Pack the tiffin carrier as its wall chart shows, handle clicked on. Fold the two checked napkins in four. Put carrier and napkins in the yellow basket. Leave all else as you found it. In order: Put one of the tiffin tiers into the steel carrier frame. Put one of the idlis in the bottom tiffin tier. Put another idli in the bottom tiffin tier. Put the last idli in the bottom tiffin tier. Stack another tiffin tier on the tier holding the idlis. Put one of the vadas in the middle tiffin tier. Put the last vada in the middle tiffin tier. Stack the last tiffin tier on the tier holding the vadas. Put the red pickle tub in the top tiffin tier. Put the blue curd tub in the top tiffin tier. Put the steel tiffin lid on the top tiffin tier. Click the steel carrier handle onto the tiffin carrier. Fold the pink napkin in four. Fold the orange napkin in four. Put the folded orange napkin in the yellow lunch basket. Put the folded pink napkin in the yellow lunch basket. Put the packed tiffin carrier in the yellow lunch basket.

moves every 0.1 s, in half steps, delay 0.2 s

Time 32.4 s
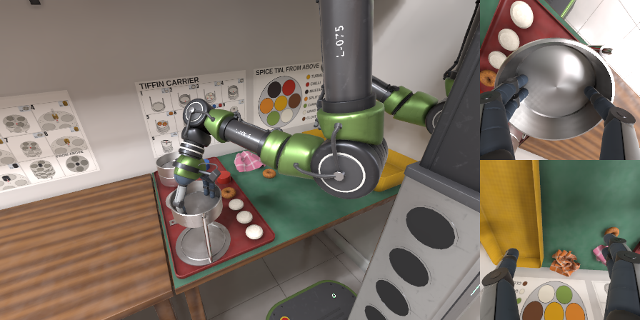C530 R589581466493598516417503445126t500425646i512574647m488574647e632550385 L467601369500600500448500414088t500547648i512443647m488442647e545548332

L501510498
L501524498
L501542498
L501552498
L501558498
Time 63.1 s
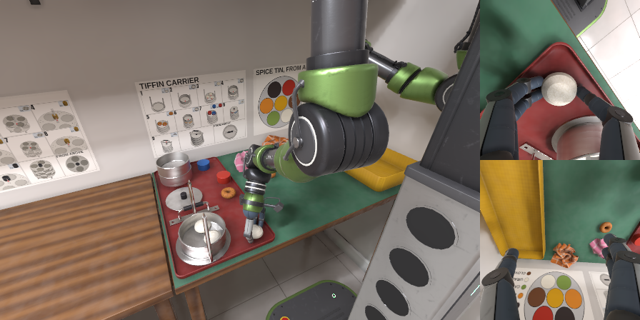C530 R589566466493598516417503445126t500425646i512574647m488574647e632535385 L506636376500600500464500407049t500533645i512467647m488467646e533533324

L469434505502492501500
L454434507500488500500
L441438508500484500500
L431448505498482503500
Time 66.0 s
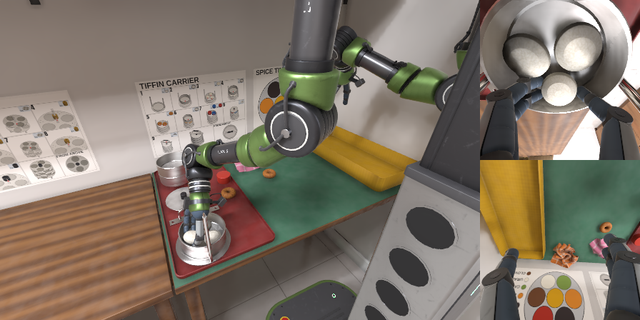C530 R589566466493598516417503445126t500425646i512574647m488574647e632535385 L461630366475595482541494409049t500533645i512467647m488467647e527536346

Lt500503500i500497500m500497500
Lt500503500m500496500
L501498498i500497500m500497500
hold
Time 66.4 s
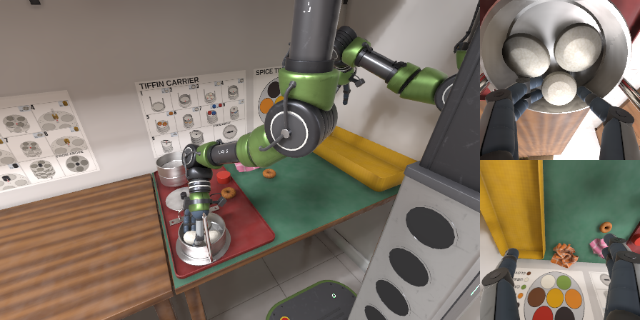C530 R589566466493598516417503445126t500425646i512574647m488574647e632535385 L461630366475595482541494409053t500535645i512465647m488466647e527536346

Lm500498500
Lm500497500
Lt500502500
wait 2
L503486499i500499499
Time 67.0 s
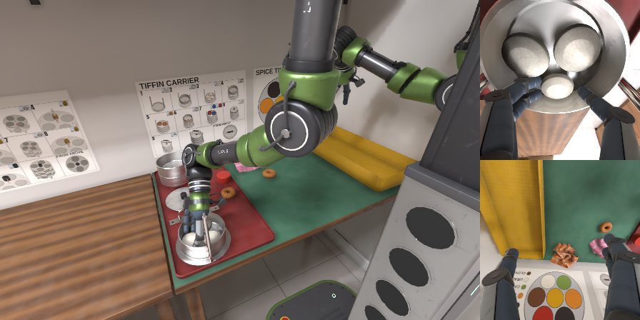C530 R589566466493598516417503445126t500425646i512574647m488574647e632535385 L461630366475595482541494409056t500536645i512463647m488464647e527536346

L506472501m500497500
L512456503
L517446506501504498500i500501500m500499500
L521448508501514494500m500501500
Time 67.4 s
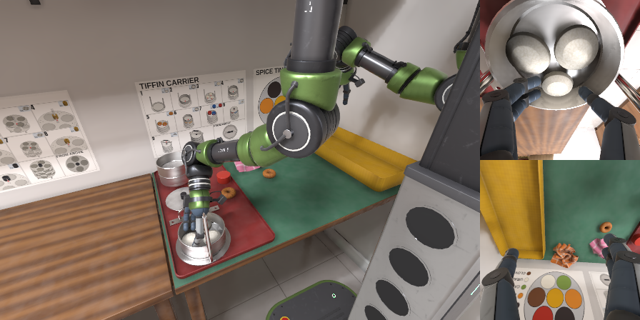C530 R589566466493598516417503445126t500425646i512574647m488574647e632535385 L461627367475595482541494409058t500538645i512463646m488462647e528536345

L522454511504526490500m500502500
L520468510505528489500
L515478507504522490500
L510488504501514494500
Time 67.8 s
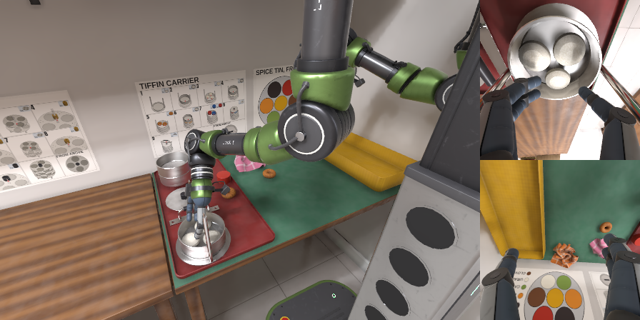C530 R589566466493598516417503445126t500425646i512574647m488574647e632535385 L464619368477596486533494406058t500538645i512464646m488463647e532535341

hold
hold
hold
hold
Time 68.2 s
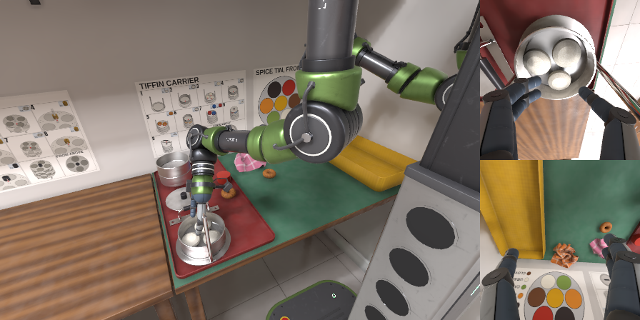C530 R589566466493598516417503445126t500425646i512574647m488574647e632535385 L466617369479597488525494403057t500538645i512464646m488463647e534535339

L511498505502506497500t500506500i500493500m500494500
L523496509504514490500
L536492517506524483500
L546490521508532479500
L549488527509536477500t500501500
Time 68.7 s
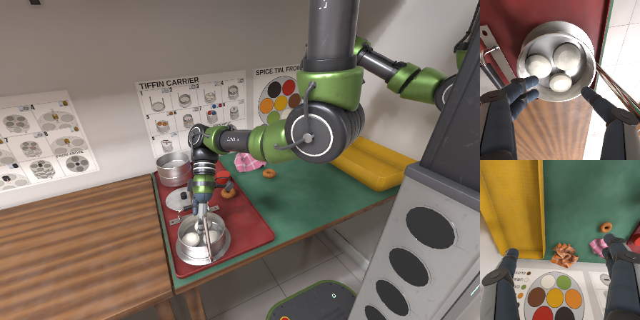C530 R589566466493598516417503445126t500425646i512574647m488574647e632535385 L468617370481598490520494402067t500542645i512459646m488459647e535535339

L549488530508538475500
L546488535507540476500
L540486541507540481500
L536484545505542489500
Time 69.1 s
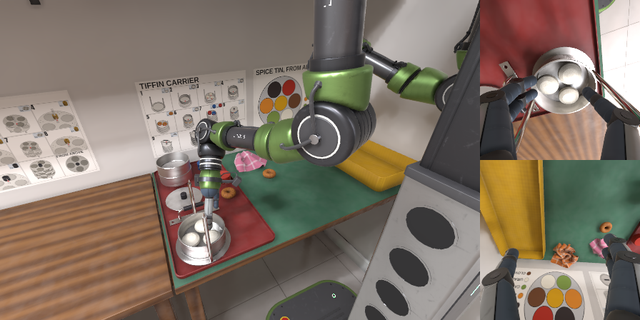C530 R589566466493598516417503445126t500425646i512574647m488574647e632535385 L476615375493600497499497400069t500544645i512457646m488458647e537534336

L533484550501544494500
L529482555501546498500
L525482560500546500500
L519480561500546500500
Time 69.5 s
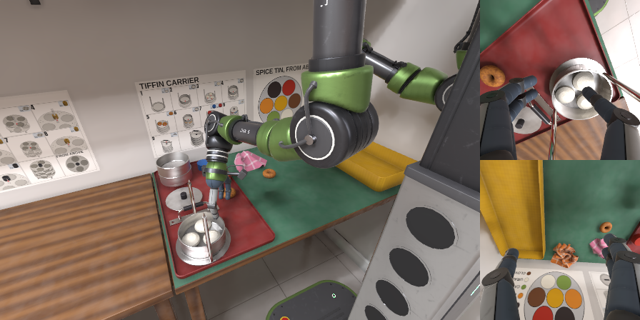C530 R589566466493598516417503445126t500425646i512574647m488574647e632535385 L482613383500600500475500403069t500544645i512457646m488458647e536534334

L512480561501546498500
L501480564501546498500
L487480567501546498500
L468478572502546501500
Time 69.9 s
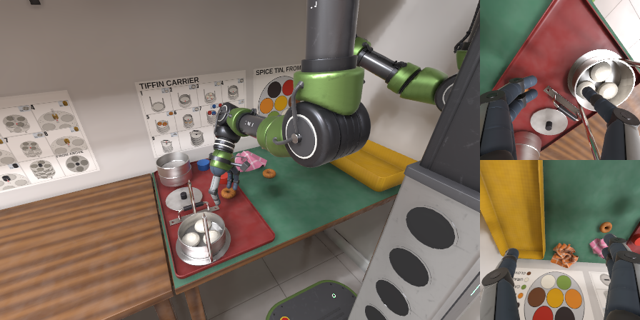C530 R589566466493598516417503445126t500425646i512574647m488574647e632535385 L484610393500600500450500413069t500544645i512457646m488458647e533535334

L450478575502546501500
L435478575502546501500
L425478576500546500500
L422478574500546500500
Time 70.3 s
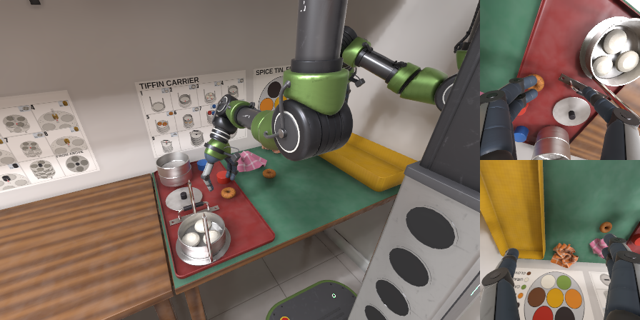C530 R589566466493598516417503445126t500425646i512574647m488574647e632535385 L479607406500600500429500430069t500544645i512457646m488458647e529535340

L422476574502546501500
L422476574502546501500
L422478574501546503500
L421478576501546503500
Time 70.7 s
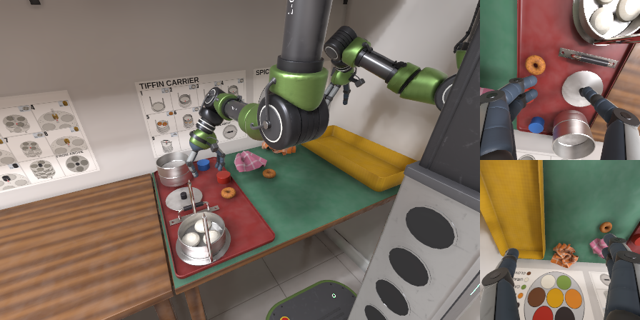C530 R589566466493598516417503445126t500425646i512574647m488574647e632535385 L466603418501600500413501451069t500544645i512457646m488458647e524536351

L421480576502546501500
L417486578502546501500
L413492581502544501500
L408498582502542501500
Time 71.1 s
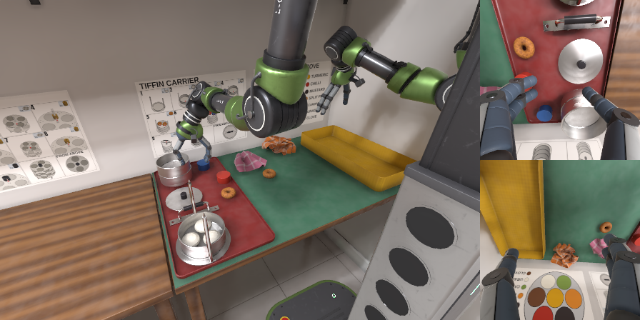C530 R589566466493598516417503445126t500425646i512574647m488574647e633535385 L453600431501600500403500475069t500544645i512457646m488458647e517534362

L406504585502542501500
L403508586502540501500
L406510585502538501500
L421508569502532501500
